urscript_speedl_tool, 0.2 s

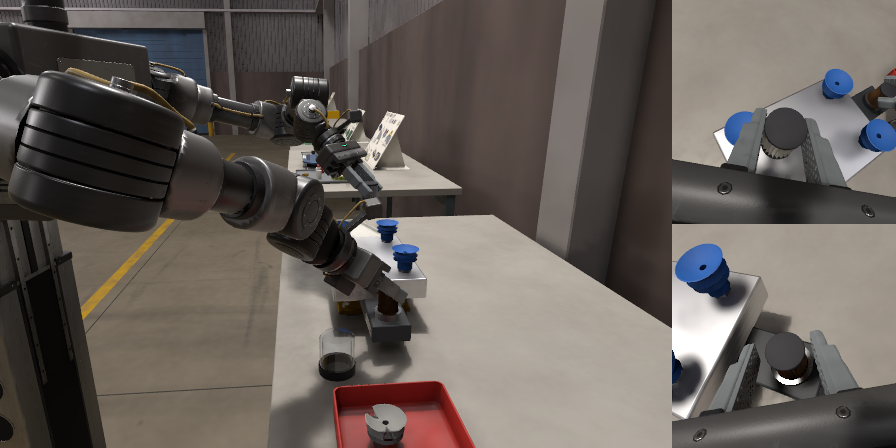R 82 313 673, 63 64 43, 57 0 -82, 48. L 72 203 929, 63 64 -44, -58 1 -81, 33. Camera 421, 0 29 96, 100 1 0

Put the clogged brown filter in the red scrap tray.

speedl(in_tool([-0.009, -0.003, 0.031, 0.00, 0.00, 0.00]), a=5) # right
rq_move(144) # right
speedl(in_tool([0.000, 0.000, 0.000, 0.00, 0.00, 0.00]), a=5) # left
rq_move(202) # left
